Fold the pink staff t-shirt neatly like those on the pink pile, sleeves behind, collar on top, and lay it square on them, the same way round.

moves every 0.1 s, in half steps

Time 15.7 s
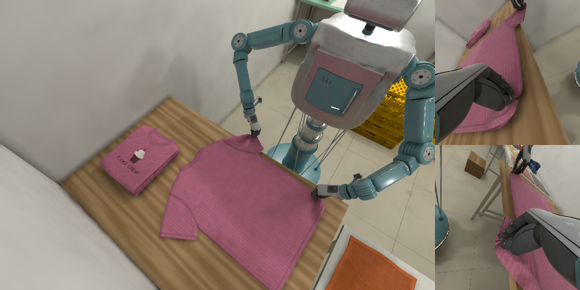C556 R552758445500600501535501406000t513543623i525553625m504555625e533673528 L622758353501600500596500471000t515456622i521443625m504444624e706697377

R531498539i495484492 L531500539
R530498542i494485493 L532500541
R532500544 L532500541
R533500545 L533500543
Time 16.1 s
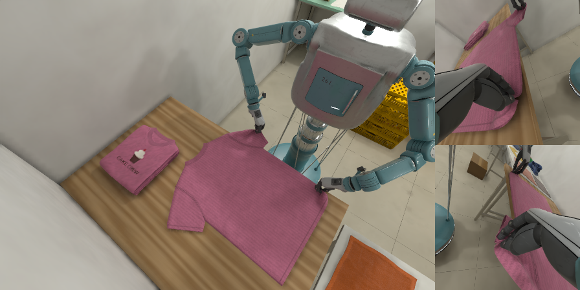C556 R559757454500600501535501406000t513544623i527551624m505555625e535670534 L629758361501600500596500471000t515456622i521443625m504444624e715696380

R536500546m500491496 L534500544
R533500543 L533500543
R528500539 L530500538500500500500
R522500531 L523500530
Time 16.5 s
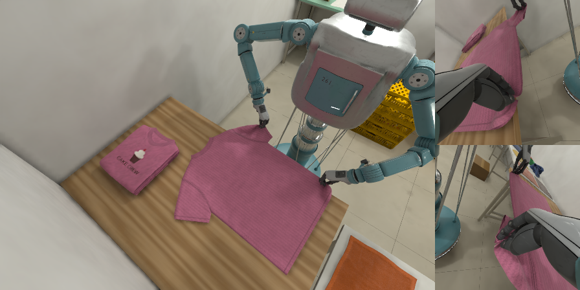C556 R566757463500600501535500406000t513544623i527551624m504555625e537667539 L636758370500600500596500472000t515456622i521443625m504444624e724694383

R518502524 L517500522
R510502513 L510500513
R504500505
hold
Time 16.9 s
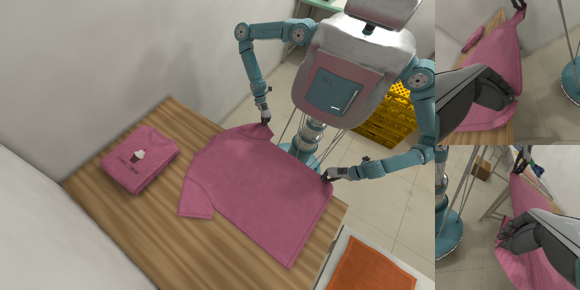C556 R568757466500600501535501406000t513544623i527551624m504555625e538666541 L639758373500600500596500471000t515456622i521443625m504444624e727693384

hold
hold
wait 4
R498492497 L500498500
R495482494 L500496500
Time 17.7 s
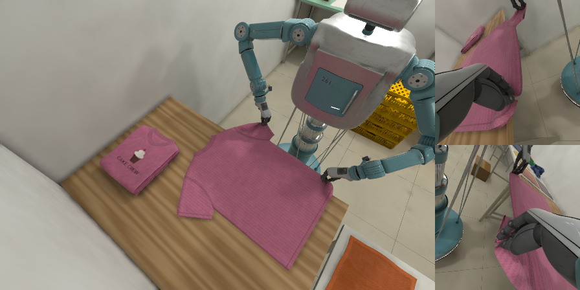C556 R568756466500600501535501406000t513544623i527551624m504555625e538665541 L638757373500600500596500471000t515456622i521443625m504444624e727693384

R491470489 L500492497
R489460486 L499488496
R484452480 L496486495
R480448475 L495486494
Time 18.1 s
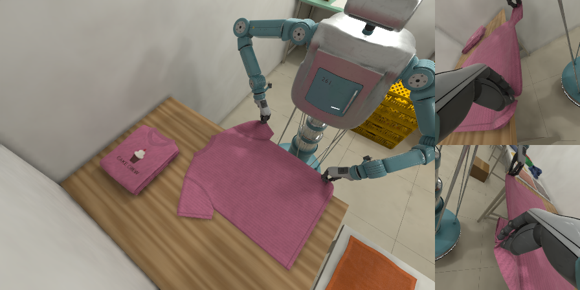C556 R565748462500600501535501406000t513544623i527551624m504555625e536661541 L638755373500600500596500471000t515456622i521443625m504444624e727693383

R479450470 L494486492
R478452472 L494486489
R475454468 L493486491
R476454466 L493486491
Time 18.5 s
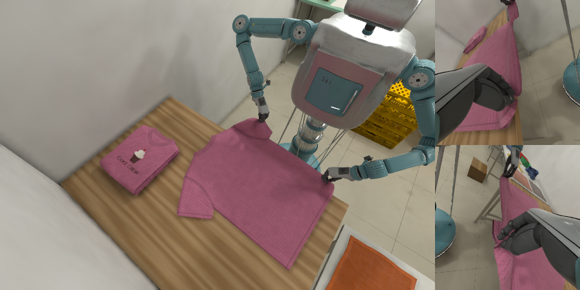C556 R560737456500600501535501406000t513544623i527551624m504555625e534657540 L637752371500600500596500471000t515456622i521443625m504444624e726692382

R473456463 L490486487
R471458459 L489486486
R467462457 L488488484
R467468457 L488490484
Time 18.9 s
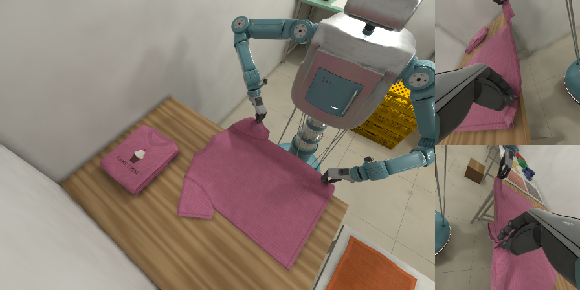C556 R554729447500600501535501406000t513544623i527551624m504555625e532658537 L634749367500600500596500471000t515456622i521443625m504444624e724692380

R466476456 L486492483
R466482456 L485494481
R463488453498502501500 L487496480
R463490450 L487496480
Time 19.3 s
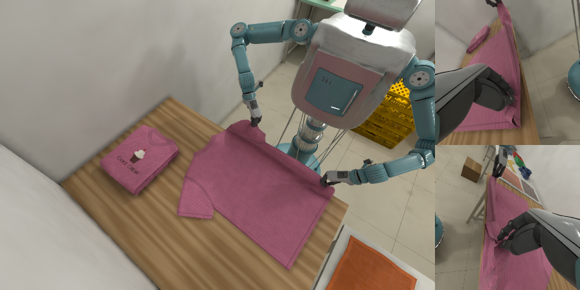C556 R546725438500600501534500406000t513544623i527551624m504555625e531662530 L631748364501600500596500471000t515456622i521443625m504444624e720693378

R462492448 L484498480
R462494448e490518452 L483498478
R462498451 L484500480
R463502453 L485502481
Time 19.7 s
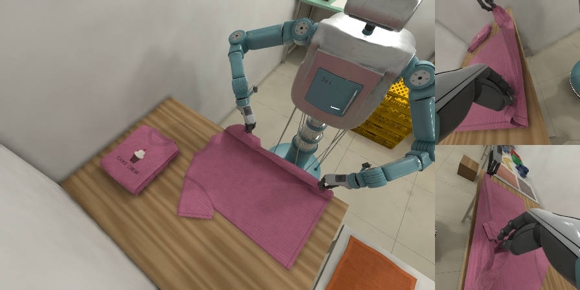C556 R538724427500600501534500406000t513544623i527551624m504555625e529667520 L628748359500600500596500471000t515456622i521443625m504444624e716693377

R464510454 L486504483
R463518453 L486506483
R465526451 L486508483
R466530453 L488510481
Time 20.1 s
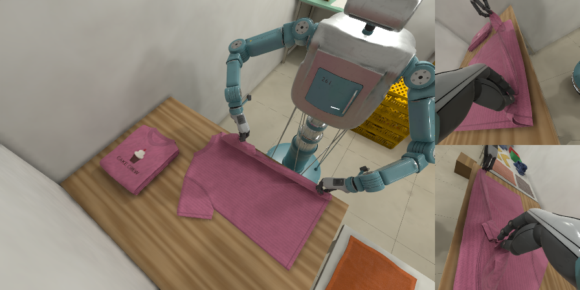C556 R530729417500600500534500406000t513544623i527551624m504555625e529672510 L625749355500600500596500471000t515456622i521443625m504444624e711694376

R467534457 L488510484
R468534459 L489512486
R471536459 L490512487
R472538461 L490512487
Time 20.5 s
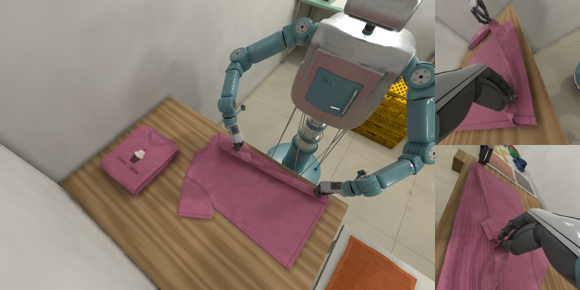C556 R524736408501600501534500406000t513544623i527551624m504555625e530677499 L622752353500600500596500471000t515456622i521443625m504444624e707695375

R473544465 L491512489
R474548467 L493512488
R477550470 L493514491
R479550473 L493516491
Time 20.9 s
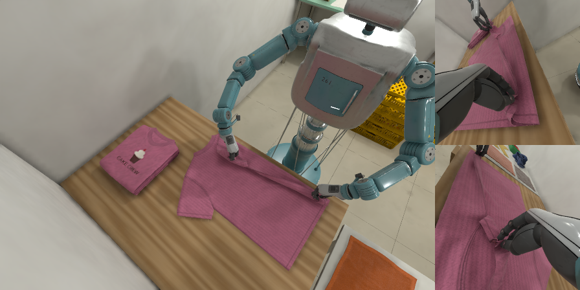C556 R518746401500600500534500406000t513544623i527551624m504555625e534681487 L621755350500600500596500471000t515456622i521443625m504444624e704695375

R484548480 L495516494
R488544484 L496514495
R491534489 L498512497
R494524492 L498508497
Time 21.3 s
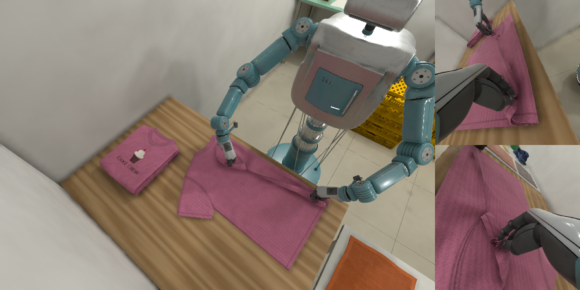C556 R516755398500600500534500406000t513544623i527551624m504555625e539683478 L620757349500600500596500471000t515456622i521443625m504444624e702696375

L500504497
R499504498501500502500
hold
hold
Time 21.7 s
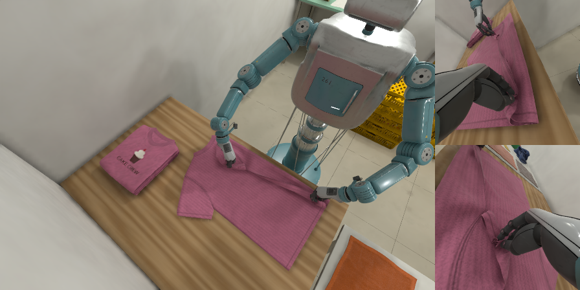C556 R516756398500600501534501406000t513544623i527551624m504555625e540683476 L620758349500600500596500471000t515456622i521443625m504444624e701696375

hold
R502492506
R505482509
R508470514
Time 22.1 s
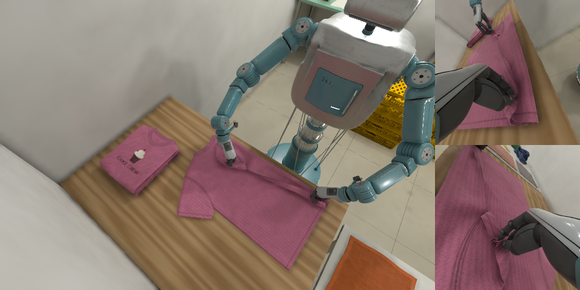C556 R517753399499600501534501406000t513544623i527551624m504555625e539683478 L620758349500600500596500471000t515456622i521443625m504444624e701696375

R514462517
R518454524e473482554 L501498502
R523452530e473478557
R525452532 L501496502
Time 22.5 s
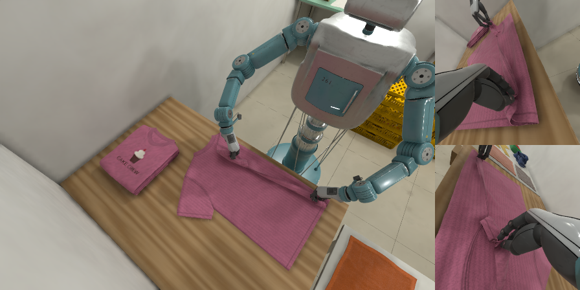C556 R521743404499600501534501406000t513544623i527551624m504555625e533680489 L620757349500600500596500471000t515456622i521443625m504444624e702696375

R526456533
R526460533 L501498502
R527464535 L501496502502500499500
R528466539 L501494502503500498500
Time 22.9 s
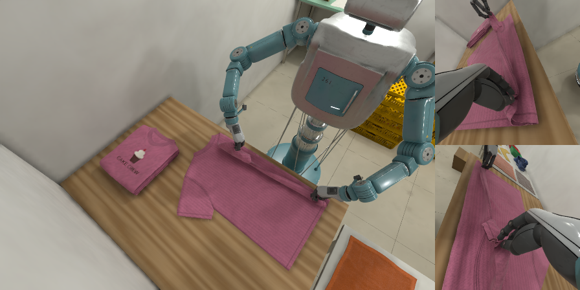C556 R526735412499600501534501406000t513544623i527551624m504555625e530676501 L620756350501600501596499471000t515456622i521443625m504444624e702696375

R530466542 L501494502506500495500
R532468544 L501494502506500495500
R534472544 L500494500506500495500
R536480546 L501494502508500494500
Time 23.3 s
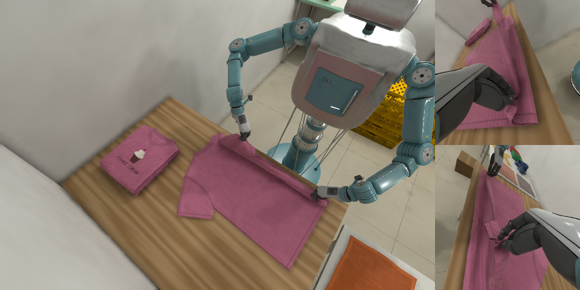C556 R534729421499600501534501406000t513544623i527551624m504555625e529672512 L621755350505600506596497471000t515456622i521443625m504444624e700695374

R534488547 L501494502508500494500
R534506547 L500494500508500494500
R532520541 L499496498508500494500
R514524517502500496500 L496498498508500494500
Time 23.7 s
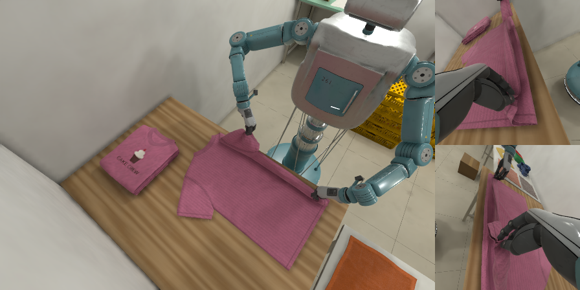C556 R540730430500600501534501406000t513544623i527551624m504555625e530669521 L621754350509599511596495471000t515456622i521443625m504444624e698694373

R493522491 L498500497508500494500
R474520464505498496500 L496502495506500495500
R463518450505498496500 L495502494506500495500
R457518442503500498500 L495504494506500495500
